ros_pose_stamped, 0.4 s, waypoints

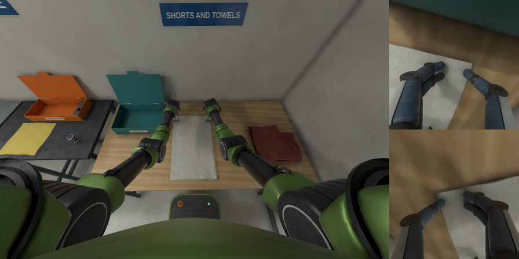R 728 -107 20, -2 0 -100, -99 12 2, 34, tips 0 -26 145, 12 25 146, -12 25 147. L 725 147 19, -2 -1 -100, 99 16 -2, 34, tips 0 26 145, 12 -25 147, -12 -25 147. Base. Head 0 58. Camera 103 0 853, 53 0 -85, 0 -100 0
right_pose: {position: {x: 0.7275, y: -0.1069, z: 0.0196}, orientation: {x: 0.663, y: -0.749, z: -0.008, w: 0.007}}
right_gripper: {position: 0.0337}
right_thumb: {thumb_x: 0.0000, thumb_y: -0.0256, thumb_z: 0.1454}
right_index: {index_x: 0.0115, index_y: 0.0252, index_z: 0.1465}
right_middle: {middle_x: -0.0115, middle_y: 0.0252, middle_z: 0.1468}
left_pose: {position: {x: 0.7251, y: 0.1467, z: 0.0195}, orientation: {x: -0.648, y: -0.762, z: 0.009, w: 0.005}}
left_gripper: {position: 0.0336}
left_thumb: {thumb_x: 0.0000, thumb_y: 0.0256, thumb_z: 0.1455}
left_index: {index_x: 0.0115, index_y: -0.0250, index_z: 0.1466}
left_middle: {middle_x: -0.0115, middle_y: -0.0253, middle_z: 0.1468}
base: {forward: 0.0000, left: 0.0000, turn_left: 0.000}
head: {pan: 0.000, tilt: 1.013}

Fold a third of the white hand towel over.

right_pose: {position: {x: 0.7228, y: -0.1066, z: 0.0181}, orientation: {x: 0.663, y: -0.749, z: -0.009, w: 0.007}}
right_gripper: {position: 0.0000}
right_thumb: {thumb_x: 0.0000, thumb_y: 0.0045, thumb_z: 0.1320}
right_index: {index_x: 0.0115, index_y: 0.0008, index_z: 0.1382}
right_middle: {middle_x: -0.0115, middle_y: 0.0002, middle_z: 0.1379}
left_pose: {position: {x: 0.7205, y: 0.1457, z: 0.0176}, orientation: {x: -0.648, y: -0.762, z: 0.009, w: 0.005}}
left_gripper: {position: 0.0000}
left_thumb: {thumb_x: 0.0000, thumb_y: -0.0038, thumb_z: 0.1327}
left_index: {index_x: 0.0115, index_y: -0.0012, index_z: 0.1383}
left_middle: {middle_x: -0.0115, middle_y: -0.0013, middle_z: 0.1385}
